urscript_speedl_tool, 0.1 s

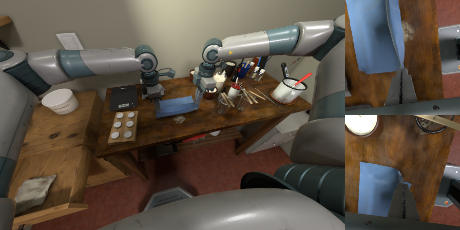R 131 437 450, -7 100 -2, 25 0 -97, 2. L -73 438 397, 7 100 2, 25 0 -97, 2. Base. Head -14 50. Camera 677, 0 77 63, 100 0 0

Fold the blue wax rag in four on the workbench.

speedl(in_tool([0.006, 0.090, 0.099, 0.00, 0.00, 0.00]), a=5) # right
rq_move(255) # right
speedl(in_tool([-0.001, 0.089, 0.100, -0.03, -0.05, 0.04]), a=5) # left
rq_move(255) # left
set_base([0.000, 0.000, 0.00])
set_head([0.00, 0.00])
